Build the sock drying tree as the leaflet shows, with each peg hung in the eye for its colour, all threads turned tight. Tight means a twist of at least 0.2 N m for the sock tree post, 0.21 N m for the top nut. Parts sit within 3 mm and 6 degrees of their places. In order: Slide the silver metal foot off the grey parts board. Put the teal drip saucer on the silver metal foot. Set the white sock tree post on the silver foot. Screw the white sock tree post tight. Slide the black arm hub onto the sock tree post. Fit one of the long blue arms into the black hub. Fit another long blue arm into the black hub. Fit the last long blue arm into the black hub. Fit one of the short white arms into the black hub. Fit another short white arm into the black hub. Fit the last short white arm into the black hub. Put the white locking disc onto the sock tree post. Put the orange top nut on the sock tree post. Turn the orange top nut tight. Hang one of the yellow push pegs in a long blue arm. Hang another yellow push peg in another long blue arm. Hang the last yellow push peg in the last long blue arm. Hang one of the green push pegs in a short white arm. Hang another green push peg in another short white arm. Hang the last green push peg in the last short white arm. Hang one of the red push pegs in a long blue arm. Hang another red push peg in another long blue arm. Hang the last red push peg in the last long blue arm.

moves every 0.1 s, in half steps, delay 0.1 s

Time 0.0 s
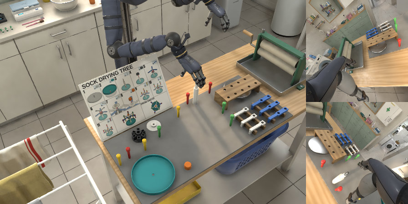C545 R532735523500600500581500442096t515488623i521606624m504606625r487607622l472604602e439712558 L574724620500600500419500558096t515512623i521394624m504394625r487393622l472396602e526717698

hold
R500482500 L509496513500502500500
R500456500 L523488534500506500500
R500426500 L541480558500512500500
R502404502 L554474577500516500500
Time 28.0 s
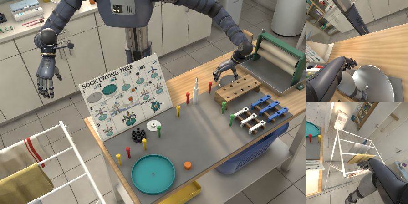C545 R375717498500600500485500401096t515488623i521606624m504606625r487607622l472604602e341709581 L585773563514598488594483469092t515507624i521400625m504400626r488400621l473404606e571701626

L500528500
L500516500
hold
hold
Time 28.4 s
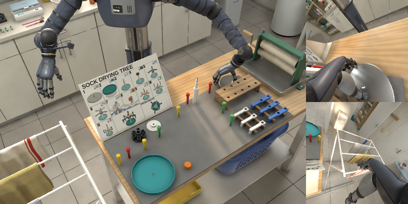C545 R375717498500600500485500401096t515488623i521606624m504606625r487607622l472604602e341709581 L585776563514598487594483469092t515507624i521400625m504400626r488400621l473404606e571702626

Lt500495500i500505500m500504500r500505500l499505502
Lt500487500i500512500m500511500r500513500
Li500512500m500511500r500513500l499506502
Lt500498500i500499500m500499500r500504500l499498500
Lt501487502i500504501m500498500
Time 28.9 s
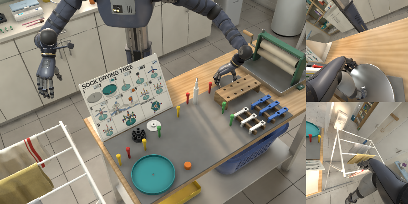C545 R375717498500600500485500401096t515488623i521606624m504606625r487607622l472604602e341709581 L585777563514598487594483469077t515500624i521408625m504409626r488413621l473413610e571702626

Lt501472500i499512501m500503499
Lt502461497i499519500m500509499l500497499
Li499519500
L494498501t503463495i499523499m500510500r500503500l500501500
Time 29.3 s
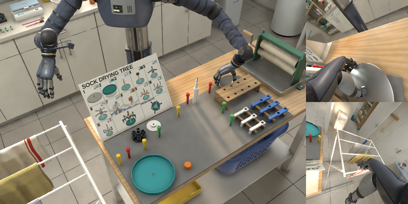C545 R375717498500600500485500401096t515488623i521606624m504606625r487607622l472604602e341709581 L586776563514598487594483469073t514495625i521407626m504408625r488410621l473409608e571702625

L490494505
L485490511
L478490518t504463495m500509499
L472490524
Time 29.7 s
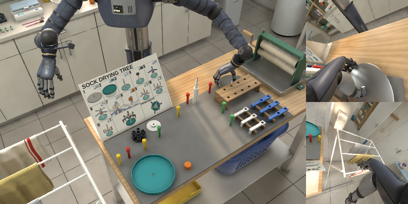C545 R376717497499600500485500401096t515488623i521606624m504606625r487607622l472604602e341709581 L584776564513598488594484469073t513495625i521408626m504408626r488413621l473410609e570702627

L465490529
L463490533
L467490531
L472492526498500498500
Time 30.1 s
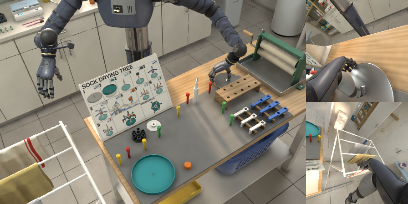C545 R375717498500600500485500401096t515488623i521606624m504606625r487607622l472604602e341709581 L578776570513598488594484469073t514494625i521407625m504408625r488412621l473410609e567702634

L474492524494500496500
L472494526491498493500
L470496527491498493500
L472494528492500495500
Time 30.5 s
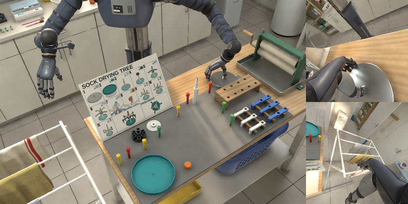C545 R375717498500600500485500401096t515488623i521606624m504606625r487607622l472604602e341709581 L573777574516597483593479470072t514494625i521407625m504408625r488412621l473410609e562701642

L472494526496500498500t504465495i499525499m500511499e465508533
L470492526e457518528
L465492529e461510529
L461492535502500500500e467498531
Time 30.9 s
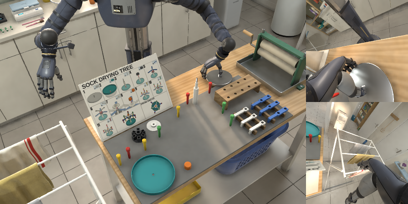C545 R375717497500600500485500401096t515488623i521606624m504606625r487607622l472604602e341709581 L568777579517597481593478470072t515494625i521407625m504408625r488412621l473410609e555704647

L461492535e462504527
L465494531502498500500e456514522
L472496526504498502500e469512515
L476498522508500503500e485504509
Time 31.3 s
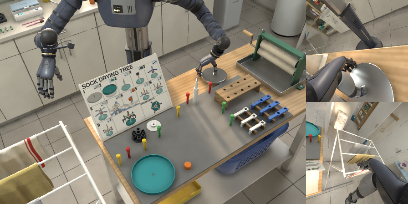C545 R375717498500600500485500401096t515488623i521606624m504606625r487607622l472604602e341709581 L562778585515598484593481470073t515494625i521406625m503408625r488413621l473410609e548706651

L480496518506500501500e491496507
L481498516504498500500
hold
L487496511i500522499m501508499
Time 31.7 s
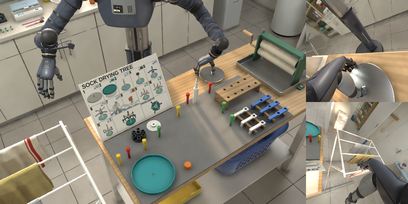C545 R375717498500600500485500401096t515488623i521606624m504606625r487607622l472604602e341708581 L560778587513598487594483469072t515496625i520408625m503410625r488413621l473410609e547706652

L489496509500500498500
hold
hold
Le515478507
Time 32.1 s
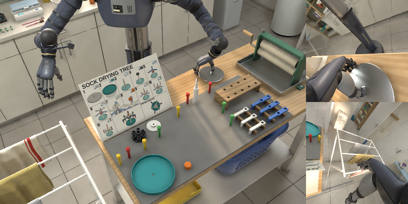C545 R375717498500600500485500401096t515488623i521606624m504606625r487607622l472604602e341708581 L559778588513598487594483469073t515496625i520408625m503409625r488413621l473410609e547706652

Le537458509
Le546450506
Le534460505
hold
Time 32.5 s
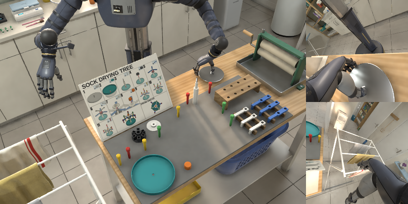C545 R375717498500600500485500401096t515488623i521606624m504606625r487607622l472604602e341709581 L559778588514598488594483469073t515496625i520408625m504409625r488413621l473410609e555698652

hold
Lt503470497i500518500m501507500
Lt501489500i500507500m500503500
Lt500501500i500499500m500499500r500499500l500499500
Lt500502500i500498500m500498500r500498500l500498500
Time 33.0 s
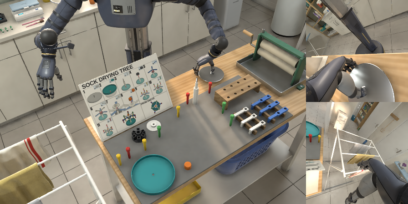C545 R375717498500600500485500401096t515488623i521606624m504606625r487607622l472604602e341709581 L559778588513598487594483469075t514498624i520408625m503409625r488413621l473410609e556697652

Lt500502500i500496500m500496500r500496500l500497499
Lt501501500i500495500m500495500r500495500l500496499
Lt501504500i500496500m500494500r500490500l500492497
Lt502503500
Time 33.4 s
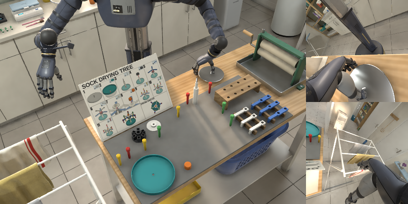C545 R375717498500600500485500401096t515488623i521606624m504606625r487607622l472604602e341709581 L559778588514598487594483469086t514503624i521402625m503404625r488406621l473405607e555697652

Lt502503501
Lt501501501
L500496500t500499500l499498499
L502470498500490500500e481506510
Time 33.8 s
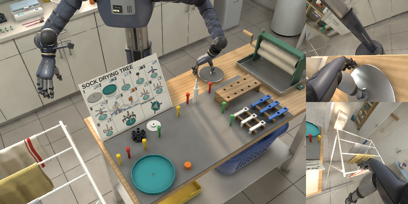C545 R375717498500600500485500401096t515488623i521606624m504606625r487607622l472604602e341709581 L558778588514598487594483469090t515506625i521402625m503402625r488401621l473403606e555697653

L502438496500480500500e456520518
L501408494500470500500e452520522
L499388488500462502500e470504518
L501382470500458502500e500496502
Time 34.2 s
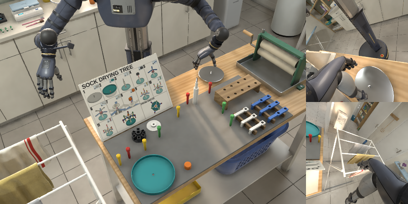C545 R375717498500600500485500401096t515488623i521606624m504606625r487607622l472604602e341709581 L559759587516598490598483490089t515505624i521402625m503402625r488401621l473403606e547699657

L502390448502458504500e524504480
L503412418502460504500
L503434394501462506500
L502458380499468508500
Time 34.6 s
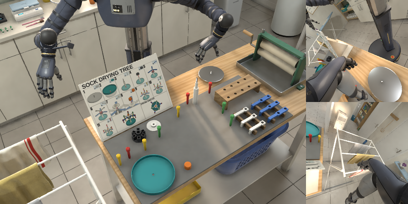C545 R375717498500600500485500401096t515488623i521606624m504606625r487607622l472604602e341709581 L559740571515599496597486519089t515505624i521402625m503402625r488401621l473403606e556702648

L503478376499474508500
L501490374499478508500e567502403
L501496374497478508500e559494403
L501498374497478508500
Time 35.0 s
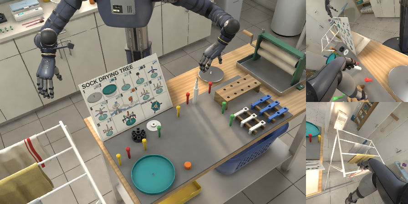C545 R375717498500600500485500401096t515488623i521606624m504606625r487607622l472604602e341709581 L559737544509600498593492536089t515505624i521402625m503402625r488401621l473403606e570703626

L499498373496478506500
L493498373496478506500
L485502374495476508500
L474506377495474508500
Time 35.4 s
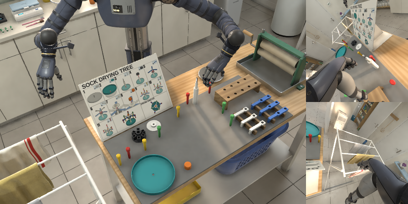C545 R375717498500600500485500401096t515488623i521606624m504606625r487607622l472604602e341709581 L557737517504600498586497551089t515505624i521402625m503402625r488401621l473403606e576702605

L462510380493472507500
L450514385493470507500
L437518392493470507500
L426522399491470507500
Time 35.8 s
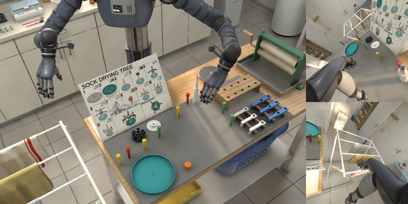C545 R375717498500600500485500401096t515488623i521606624m504606625r487607622l472604602e341709581 L547740493499600496573503569089t515505624i521402625m503402625r488401621l473403606e574704587

L416526406492468505500
L407528416492468505500e437554442
L400530423492468505500e426558446
L398532429492468505500e418554449
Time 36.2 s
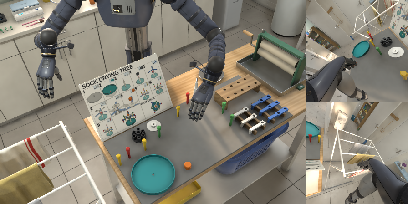C545 R375717498500600500485500401096t515488623i521606624m504606625r487607622l472604602e341709581 L528745474497600491554509584089t515505624i521402625m503402625r488401621l473403606e562714573

L396532431492468505500e410550450
L394532431492470503500e400546451
L394532431492470503500
L394530431492468503500
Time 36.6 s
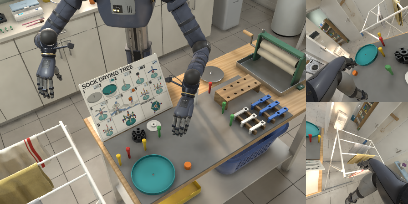C545 R375717498500600500485500401096t515488623i521606624m504606625r487607622l472604602e341709581 L507752459496599486533515593089t515505624i521402625m503402625r488401621l473403606e542723562

L395532433492468503500
L405544440492472501500
L416558449492476499500e406502468
L445566467494486499500e448496477
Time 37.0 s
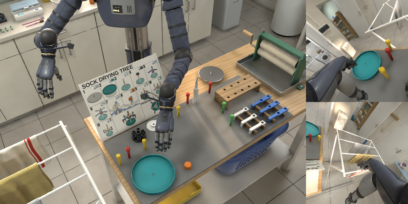C545 R375717498500600500485500401096t515488623i521606624m504606625r487607622l472604602e341709581 L487761446497598481512519597089t515505624i521402625m503401625r488401621l473403606e519725554

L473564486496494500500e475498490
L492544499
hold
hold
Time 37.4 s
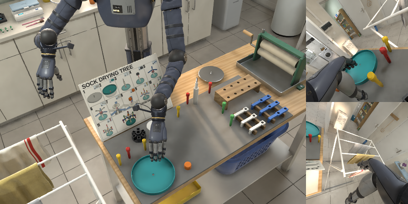C545 R375717498500600500485500401096t515488623i521606624m504606625r487607622l472604602e341709581 L484770444498598479509521597089t515505624i521402625m503401625r488401621l473403606e516725553

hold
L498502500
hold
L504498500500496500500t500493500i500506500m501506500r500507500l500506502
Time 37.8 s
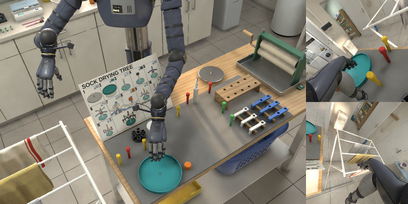C545 R375717498500600500485500401096t515488623i521606624m504606625r487607622l472604602e341709581 L484770444498598479509521597089t515505624i521402625m503401625r488401621l473403606e516725553

L512494505502484500500t500487500i500512500m501512500r500513500l500512503e502502502
L517492508502474500500t500488500i501512500m500512500r500513500l500512502e504502502
L516500505500476500500t500488500i501512500m500512500r500513500l499510500e504500502
L512506503500484500500t500488500i500512500m500512500r500512500l499506499e502500502
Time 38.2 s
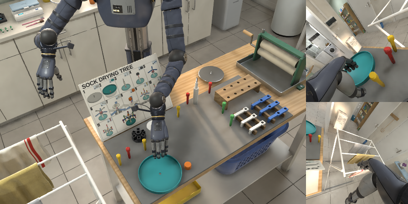C545 R375717498500600500485500401096t515488623i521606624m504606625r487607622l472604602e341709581 L487769445501598479495521598062t515492624i521415625m504415625r488415621l473418610e516726553

L506506503t500489500i500512500m500512500r500512500l499509499
Lt500490500i500512500m500512500r500512500l500511500
Lt500491500i500511500m500512500r500511500l500510500
L500500500t500490500i500505500m500505500r500505500
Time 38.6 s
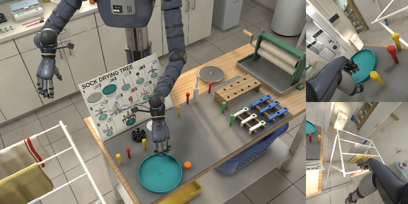C545 R375717498500600500485500401096t515488623i521606624m504606625r487607622l472604602e341709581 L487770445501598480492520598034t515479624i521431626m504430625r488431621l472430609e516726553

Lt500497500i500504500m500505500r500503500
Lt500496500
L500502500t500498499i500503499
L500510500t501490498i500506499m500503499
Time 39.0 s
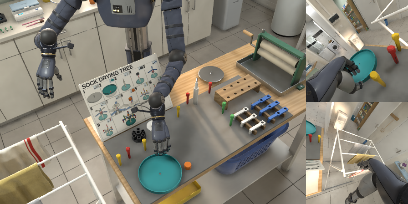C545 R375717498500600500485500401096t515488623i521606624m504606625r487607622l472604602e341709581 L487770445501598480492520598024t515473624i521435625m504435625r488434621l472432609e516726553

L500520502498500500500t500499500i499500500m500500499
L500526502i500498501m500499500e504498498
L500530500e511492493
L502524498e509494493
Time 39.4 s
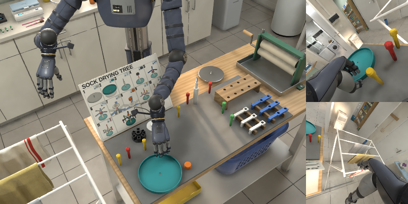C545 R375717498500600500485500401096t515488623i521606624m504606625r487607622l472604602e341708581 L487775445502598479492521597022t515471624i521435626m504434625r488434621l472432609e517725553

L502520500
L500510500
hold
hold
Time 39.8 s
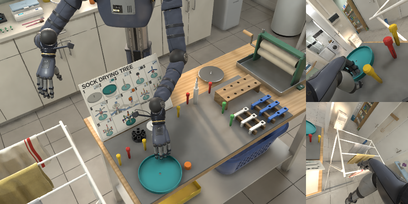C545 R375717498500600500485500401096t515488623i521606624m504606625r487607622l472604602e341709581 L487778445502598479492521597022t515471624i521434626m504434625r488434621l472432609e517725552

hold
Lt500497500i500505500m500504500r500504500l500505500
Lt501496500i500506500m500505500
Li500507499m500505500r500504500l500506500
Lt500496500i500507500m500505500r500505500l500506500
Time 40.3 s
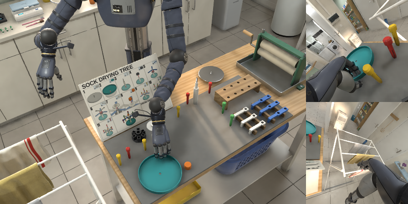C545 R375717498500600500485500401096t515488623i521606624m504606625r487607622l472604602e341709581 L487778445501598479492521597015t515469624i521440626m504439625r488437621l472437609e517725552

L500502500t500496500i500506500m500505500l500506500
Lt500496500i500505500m500505500r500505500l500506500
Lt500495500i500506500m500505500r500499500l500506500
Lt500495500m500505500
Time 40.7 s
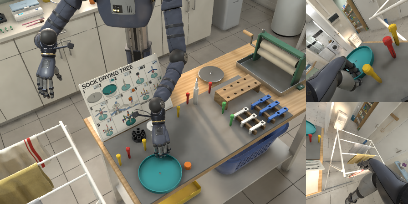C545 R375717498500600500485500401096t515488623i521606624m504606625r487607622l472604602e341709581 L487778445502598479492521597005t515465624i521446626m504445625r488442622l472444609e517725552

Lt500495500m500505500r500498500
Lt501494498i499507498m500501499r500501500l500504500
Lt502481492i499513495m500504497r500502499l500504500
Lt504469484i498519491m501507495r500504499
